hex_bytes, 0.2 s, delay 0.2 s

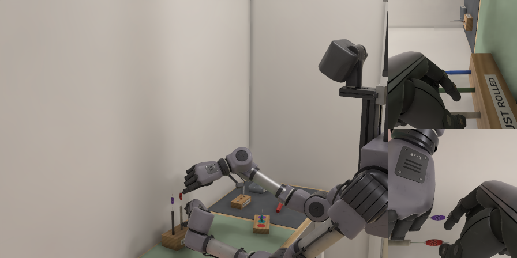R -33 678 1807, -72 60 34, -58 -26 -78, 9, tips 15 29 124, 22 64 125, 5 43 74, -11 40 66, -27 38 59. L -37 795 1799, -59 55 60, -55 27 -79, 10, tips 15 -29 125, 22 -64 126, 5 -44 74, -11 -40 66, -27 -38 59. Base. Camera 882, 0 24 97, 100 2 0

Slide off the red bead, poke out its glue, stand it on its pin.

80780182A800800800E668008008008008008008008008008008008008008008007FC7FF829800800800E60800800800800800800800800800800800800800800800800800800
